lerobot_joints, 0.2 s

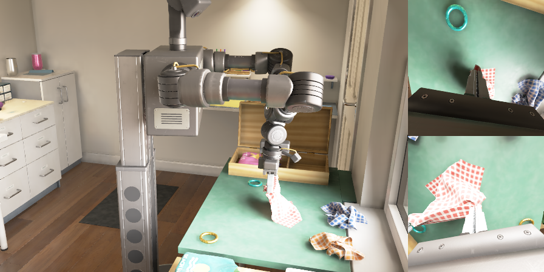R joints 94 17 -119 123 -64 -12 24, 388 -144 121, 0 0 -100, -21 -98 0, 2. L joints 94 1 -117 106 -63 -3 92, 420 31 120, 0 0 -100, 98 -21 0, 2. Torso joints 747. Base. Camera 209 -1473 742, -4 95 -31, 100 4 1
{"right_j1.pos": 93.8, "right_j2.pos": 17.3, "right_j3.pos": -119.2, "right_j4.pos": 123.4, "right_j5.pos": -64.0, "right_j6.pos": -11.8, "right_j7.pos": 24.4, "right_grip.pos": 2, "left_j1.pos": 93.7, "left_j2.pos": 0.7, "left_j3.pos": -116.8, "left_j4.pos": 105.9, "left_j5.pos": -63.2, "left_j6.pos": -3.5, "left_j7.pos": 91.6, "left_grip.pos": 2, "t1.pos": 746.7, "forward.pos": 0.0, "left.pos": 0.0, "turn_left.pos": 0.0}

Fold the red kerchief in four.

{"right_j1.pos": 90.1, "right_j2.pos": 15.2, "right_j3.pos": -120.7, "right_j4.pos": 125.0, "right_j5.pos": -64.1, "right_j6.pos": -16.7, "right_j7.pos": 27.9, "right_grip.pos": 4, "left_j1.pos": 91.2, "left_j2.pos": 0.2, "left_j3.pos": -119.0, "left_j4.pos": 109.1, "left_j5.pos": -62.1, "left_j6.pos": -7.9, "left_j7.pos": 94.7, "left_grip.pos": 3, "t1.pos": 746.2, "forward.pos": -0.2, "left.pos": 0.0, "turn_left.pos": 0.0}
